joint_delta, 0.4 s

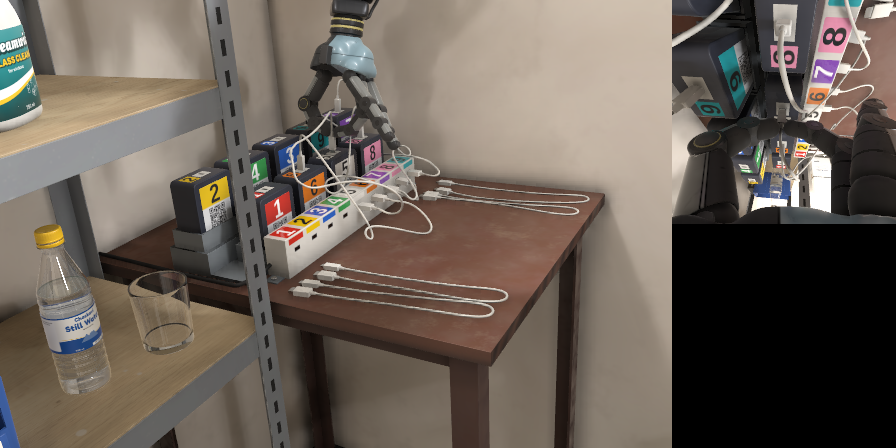R joints 23 71 -11 75 41 46 128, 764 -304 150, 9 30 -95, -99 13 -5, 4, tips 0 -18 158, 30 108 170, 0 10 160, -30 126 156. Torso joints 821. Base. Camera 191 822 484, 43 -82 -37, -90 -43 -9

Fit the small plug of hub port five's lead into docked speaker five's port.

R501507500495500498500496t500514491i500506495m500478484r500500500 B500500500
